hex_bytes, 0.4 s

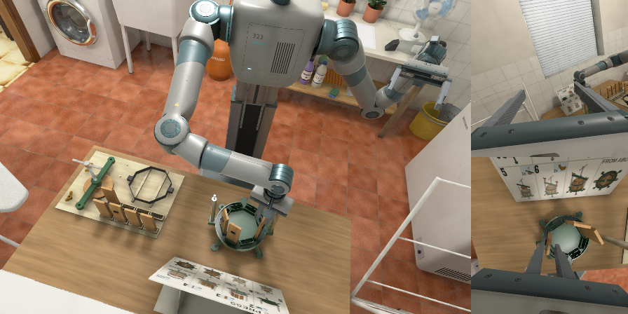R 199 942 439, 0 100 -2, -88 1 47, 26. L 605 543 678, -54 7 -84, -82 16 55, 128. Base. Camera 1148, 8 80 60, 99 -11 0

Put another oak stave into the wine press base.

961B465A783E94D4A3BBF800800800800800800000800800800
